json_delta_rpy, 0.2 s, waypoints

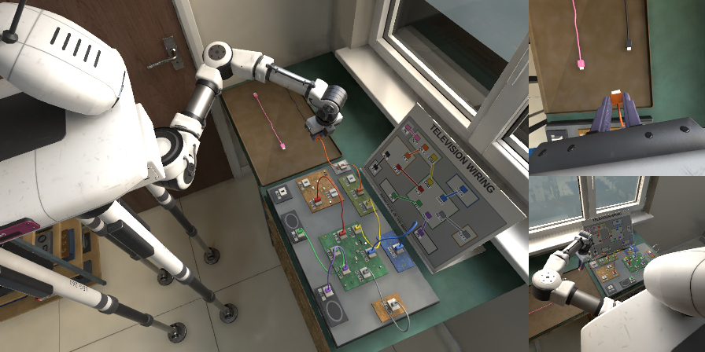R 726 64 118, -6 26 -96, 99 11 -3, 20. Base. Camera 377 -591 1006, 11 54 -83, 93 -36 -11

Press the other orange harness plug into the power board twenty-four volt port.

{"arm": {"position": {"x": -3.9, "y": -22.9, "z": 13.4}, "rotation": {"roll": -9.5, "pitch": -0.5, "yaw": -0.5}, "grip": 0.00}}
